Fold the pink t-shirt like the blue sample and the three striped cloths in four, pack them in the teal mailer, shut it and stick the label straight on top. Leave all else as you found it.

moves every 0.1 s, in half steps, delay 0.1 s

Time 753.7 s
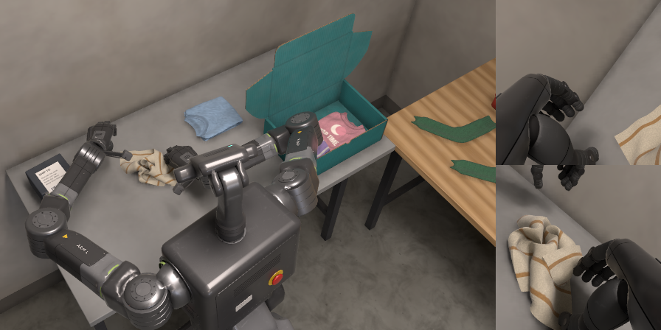C553 R452884531475593528439462570049t515515625i521579625m504579625r488579622l473581609e551835532 L403872547501593537496537407050t515486624i521421625m504421625r488420621l472419609e389814432

Rt500492499 L530516527497522501500
L532518528497524501500
L531524525497524501500
Rt499492500 L527524520496522500500
L521526513497518501500
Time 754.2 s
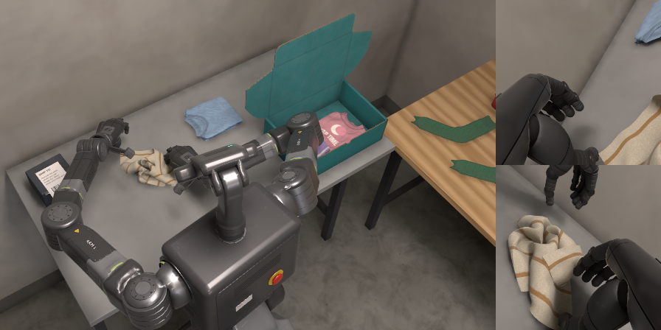C553 R452884531475593528439462570050t515514624i521579625m504579625r488579622l473581609e551835532 L410877553508594532478533408050t515486624i521421625m504421625r488420621l472419609e398824440

L514526508497514501500
L507528503497510501500
Rt499493501 L504526502497506501500
L501522498499504502500
L501516498
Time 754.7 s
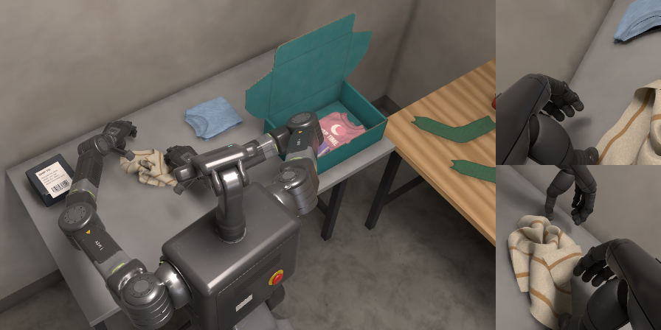C553 R452884531475593528439462570050t515514624i521579625m504579625r488579622l473581609e551835532 L413884554510595530470531410050t515486624i521421625m504421625r488420621l472419609e405830444

L499510497
L501506498
hold
hold
R504506495 L500502496
R507506494 L497502492
